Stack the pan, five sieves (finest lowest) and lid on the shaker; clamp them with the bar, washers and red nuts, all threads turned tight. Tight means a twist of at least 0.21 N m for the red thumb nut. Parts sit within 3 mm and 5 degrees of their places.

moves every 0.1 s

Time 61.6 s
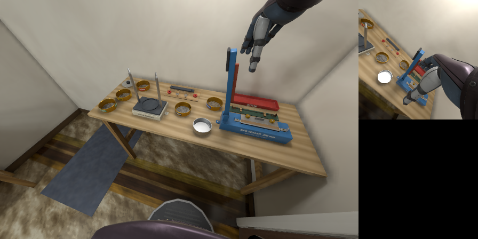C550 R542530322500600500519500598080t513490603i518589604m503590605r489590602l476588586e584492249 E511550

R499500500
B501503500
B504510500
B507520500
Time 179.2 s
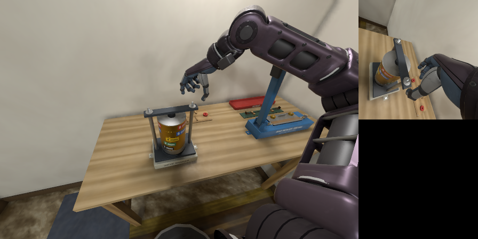C542 R513550334499600501416499554056t515500604i515582605m504555599r490543591l482534575e590531297 E480542

Ri503509500m500537515r497549523l493553523
Rt498493499i502505499m500521501r501530505
Rm500510499r501514498l499521495
Rr501508498l501509496
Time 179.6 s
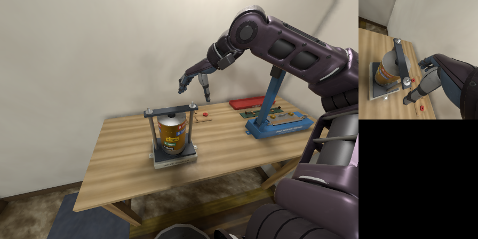C542 R513550334499600501416499554080t512489603i518589604m504588605r490586603l476584588e590531297 E480542

Rl500505497
hold
Rr500501500l500502499
Rt500504501i500497501m500497500r500497500l500498501
R498502504500499500500t500516501i500484501m500487500r500487500l500490505e500499500
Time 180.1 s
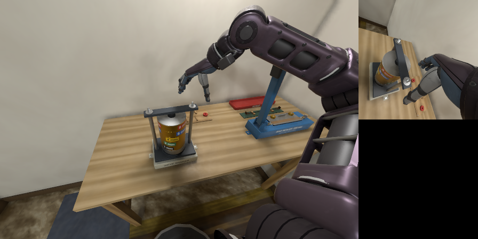C542 R513550334499600501415499553080t512492604i518587605m504588605r490587602l477585588e590531297 E480542

R498505512t500516501m500487500l500491504e498499502
R496512523500497500500t500512500i500489500m500487500r500488500l500492503e494502507
R495519533500496500500t500501500i500501500m500499500r500493500l500495501e489504512
R492527539500494500500t500506500i500496500m500497500r500493500l500494501
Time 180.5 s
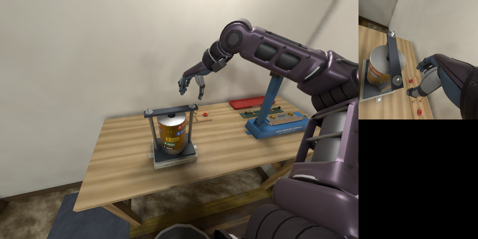C542 R512556345499600500413499550057t512505605i518574606m504576605r490573602l477573592e587532300 E480542

R490534539500494500500t500504500m500495500
R487540536500493500500m500495500
R486543532501493500500t500499500i500499500m500499500
R486546528501492500500t500505500i500497500m499500500
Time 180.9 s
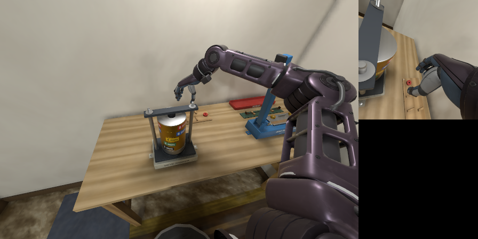C542 R507573359500600500409500541049t512509605i518569605m504571605r490570602l477571592e579537307 E480542

R486548526501492500500t500501500i500499500
R486549525501493500500t500505500i500497500m500498500e477519517
R486549525501494500500t500499500i500501500m500497500
R487548524501496500500t500498500i500501500
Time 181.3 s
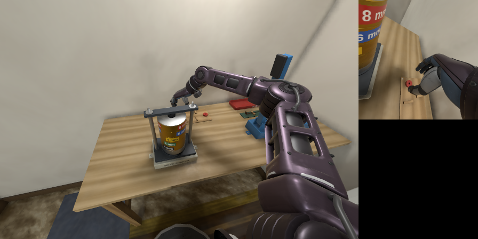C542 R502593370500600500405500531044t512512605i518568605m503569605r490570602l477571592e570545315 E480542

R487548524500497500500m500499500
R488546522
R490542518
R493533512
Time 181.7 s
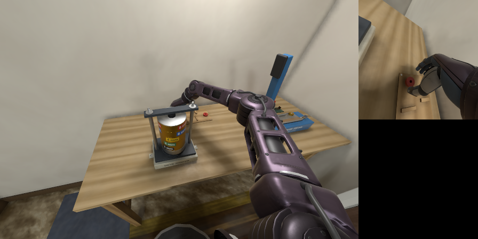C542 R497611379500600499404500529046t512510605i518569605m503569605r490570602l477571592e558557320 E480542

R496522506
R498512502
hold
hold
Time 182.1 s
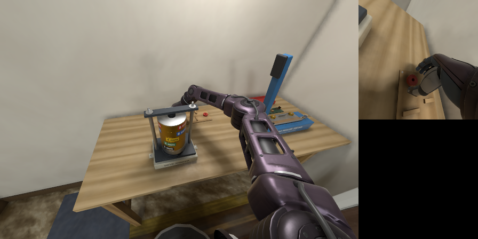C542 R497616380500600500404500530046t512510605i518569605m503569605r490570602l477571592e555561320 E480542

hold
hold
hold
R500498498
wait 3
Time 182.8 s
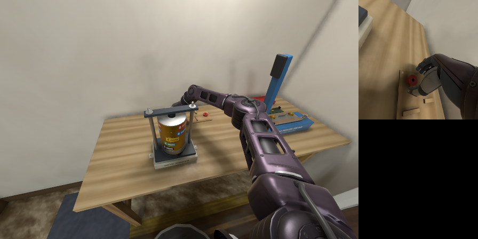C542 R497615380500600500404500530046t512510605i518569605m503569605r490570602l477571592e555561320 E480542

R500508499t500508500i500492500m500492500r500492500l500493500
R499515499t500512500i500488500m500488500r500488500l500489500e497504499
R499513499t500512500i500488500m500488500r500488500l500490500e496504501
Rt500503500i500498500m500499500l500494500
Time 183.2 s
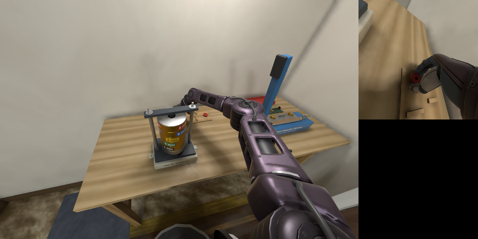C542 R497620380499600500405500530026t512520605i518558606m503558605r490559602l476561592e554562320 E480542

Rt501507498i500497499m500499499r500495500l500495500
Rt501513496i500494498m500498499
Rt501514496i500492498m500496499
Ri499491498m501495499r500498500l501498500
